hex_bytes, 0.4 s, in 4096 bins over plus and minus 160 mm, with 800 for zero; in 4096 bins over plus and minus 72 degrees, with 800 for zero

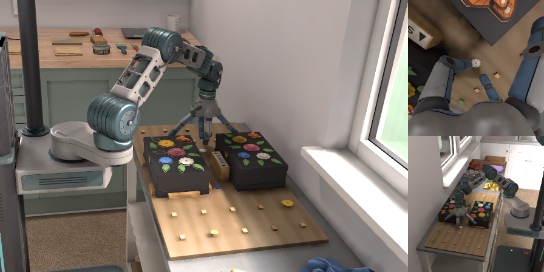R 55 768 1664, 0 100 0, -24 0 97, 30, tips 0 -24 158, 124 0 138, 0 25 157, -124 0 138. Base. Camera 837, 3 42 91, 100 -7 0

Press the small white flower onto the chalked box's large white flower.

7FE802828800800800CF9800800800800800800800800800800800800800800800
